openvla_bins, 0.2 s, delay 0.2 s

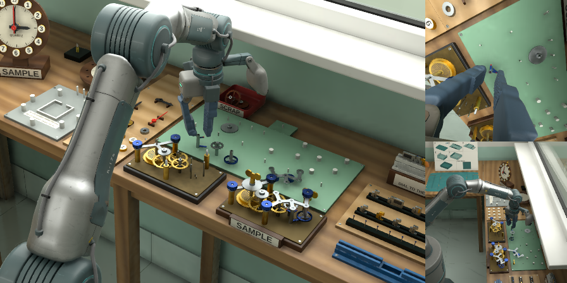R -18 -28 1621, -5 82 57, 96 -12 26, 21. Base. Camera 934, 5 -82 -56

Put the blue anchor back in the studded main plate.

128 128 128 128 128 128 61 128 128 128
